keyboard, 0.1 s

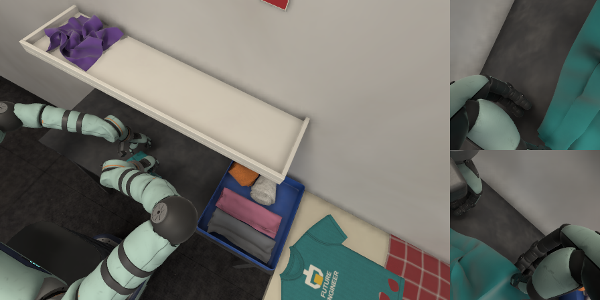R -175 832 325, 0 100 0, 62 0 79, 0, tips 12 36 103, 17 47 105, 4 46 104. L -248 926 452, -18 97 -13, -80 -22 -56, 49, tips 12 -9 105, 18 -71 106, 3 -71 106. Base. Camera 1776, 10 89 45, 99 -12 0

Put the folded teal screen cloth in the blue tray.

L> d7 f3 s2 e1 x7 thumb 0 -3 0 index 0 3 0 middle 0 2 0
